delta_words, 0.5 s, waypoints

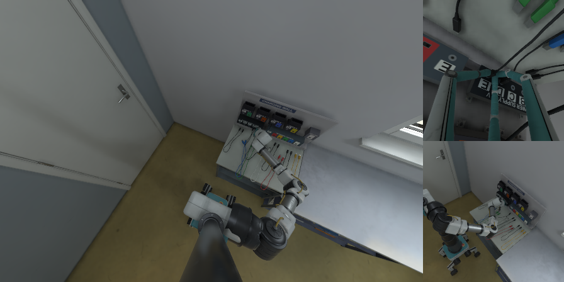R 403 1102 609, 13 78 62, -95 -8 31, 4, tips 0 -12 195, 3 6 199, -3 6 200. Base. Camera 1933, 0 91 42, 100 0 0

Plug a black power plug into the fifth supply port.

R right 9 up 1 away 8 tipaway 0 open 82t500539481i445464456m556464453 B500500500
